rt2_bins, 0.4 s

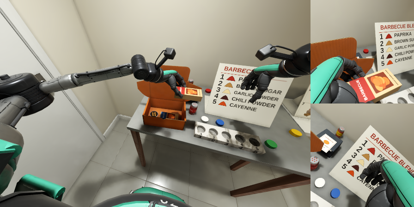R 502 -254 283, 0 0 -100, 100 -1 0, 65, tips 15 6 124, 21 87 126, 4 86 125, -12 87 122, -27 89 109. L 493 0 256, -6 -66 -75, -99 12 -3, 49, tips 15 -15 124, 21 -80 125, 4 -79 125, -13 -77 122, -28 -75 109. Base. Head 14 41. Camera 99 22 537, 70 18 -69, 24 -97 -1

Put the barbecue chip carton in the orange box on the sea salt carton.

0 128 128 128 128 128 128 82 128 128 128 128 128 128 128 128 128 128 128 128 128 128 128 128 128 128 128 128 128 164 128 128 128 128 128 128 128 128 128 128 128 128 128 128 128 108 152 140 128 128
